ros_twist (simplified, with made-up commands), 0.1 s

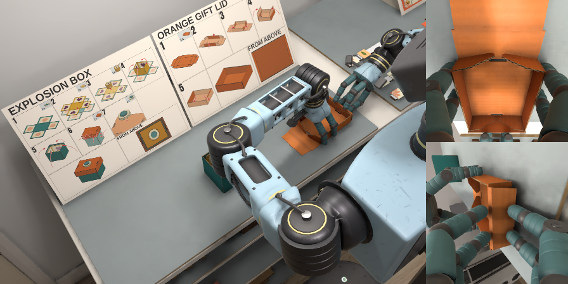R 413 -251 889, -4 86 -51, 2 -51 -86, 22, tips 18 -18 131, 19 20 132, -19 20 132, -19 -16 131. L 409 -141 875, 1 -22 -98, 100 3 1, 94, tips 19 56 133, 19 -54 134, -19 -52 133, -19 55 134. Base. Camera -110 489 1870, 53 -29 -80, -57 -82 -8

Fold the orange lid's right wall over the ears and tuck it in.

right_twist: {linear: {x: -0.001, y: 0.016, z: -0.010}, angular: {x: -0.74, y: -0.01, z: 0.00}}
right_gripper: {position: 0.005}
right_thumb: {thumb_x: 0.000, thumb_y: 0.000, thumb_z: 0.000}
right_index: {index_x: 0.000, index_y: 0.000, index_z: 0.000}
right_middle: {middle_x: 0.000, middle_y: -0.013, middle_z: 0.002}
right_ring: {ring_x: 0.000, ring_y: 0.000, ring_z: 0.000}
left_twist: {linear: {x: 0.004, y: -0.002, z: -0.004}, angular: {x: 0.00, y: 0.00, z: 0.00}}
left_gripper: {position: 0.079}
left_thumb: {thumb_x: 0.000, thumb_y: 0.000, thumb_z: 0.000}
left_index: {index_x: 0.000, index_y: 0.000, index_z: 0.000}
left_middle: {middle_x: 0.000, middle_y: 0.000, middle_z: 0.000}
left_ring: {ring_x: 0.000, ring_y: 0.000, ring_z: 0.000}
cmd_vel: {linear: {x: 0.000, y: 0.000}, angular: {z: 0.00}}
